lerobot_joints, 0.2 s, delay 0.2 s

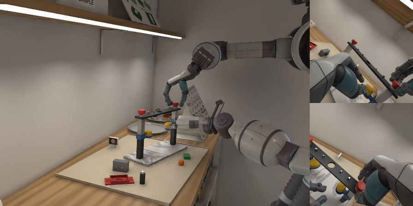R joints 98 23 -95 114 48 -93 101, 618 77 1058, -1 0 -100, 99 -17 -1, 39, tips 21 29 153, 34 87 155, 9 88 154. L joints 1 42 -16 127 -8 -28 123, 581 184 984, 57 -77 -30, -81 -59 -2, 0, tips 21 -43 153, 24 -71 155, 9 -55 93. Torso joints 544. Base. Camera 304 1468 1327, 28 -94 -19, -95 -30 5
{"right_j1.pos": 97.6, "right_j2.pos": 22.9, "right_j3.pos": -94.6, "right_j4.pos": 113.8, "right_j5.pos": 47.5, "right_j6.pos": -93.5, "right_j7.pos": 101.4, "right_grip.pos": 32, "right_thumb_x.pos": 21.1, "right_thumb_y.pos": 28.6, "right_thumb_z.pos": 153.1, "right_index_x.pos": 33.6, "right_index_y.pos": 87.4, "right_index_z.pos": 154.6, "right_middle_x.pos": 9.1, "right_middle_y.pos": 87.8, "right_middle_z.pos": 154.0, "left_j1.pos": 0.7, "left_j2.pos": 42.5, "left_j3.pos": -16.1, "left_j4.pos": 126.9, "left_j5.pos": -7.7, "left_j6.pos": -28.3, "left_j7.pos": 123.0, "left_grip.pos": 0, "left_thumb_x.pos": 21.4, "left_thumb_y.pos": -42.9, "left_thumb_z.pos": 153.3, "left_index_x.pos": 24.4, "left_index_y.pos": -70.7, "left_index_z.pos": 154.8, "left_middle_x.pos": 8.9, "left_middle_y.pos": -54.5, "left_middle_z.pos": 93.1, "t1.pos": 544.4, "forward.pos": 0.0, "left.pos": 0.0, "turn_left.pos": 0.0}

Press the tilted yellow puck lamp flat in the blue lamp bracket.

{"right_j1.pos": 97.6, "right_j2.pos": 22.9, "right_j3.pos": -94.6, "right_j4.pos": 113.8, "right_j5.pos": 47.5, "right_j6.pos": -93.5, "right_j7.pos": 101.3, "right_grip.pos": 33, "right_thumb_x.pos": 21.0, "right_thumb_y.pos": 28.6, "right_thumb_z.pos": 153.8, "right_index_x.pos": 33.6, "right_index_y.pos": 88.3, "right_index_z.pos": 154.6, "right_middle_x.pos": 9.1, "right_middle_y.pos": 87.9, "right_middle_z.pos": 153.9, "left_j1.pos": 2.7, "left_j2.pos": 37.3, "left_j3.pos": -17.7, "left_j4.pos": 125.6, "left_j5.pos": -10.9, "left_j6.pos": -30.0, "left_j7.pos": 122.7, "left_grip.pos": 0, "left_thumb_x.pos": 22.6, "left_thumb_y.pos": -53.5, "left_thumb_z.pos": 150.0, "left_index_x.pos": 25.9, "left_index_y.pos": -62.0, "left_index_z.pos": 151.5, "left_middle_x.pos": 8.9, "left_middle_y.pos": -54.6, "left_middle_z.pos": 91.3, "t1.pos": 544.1, "forward.pos": -0.1, "left.pos": 0.0, "turn_left.pos": 0.0}
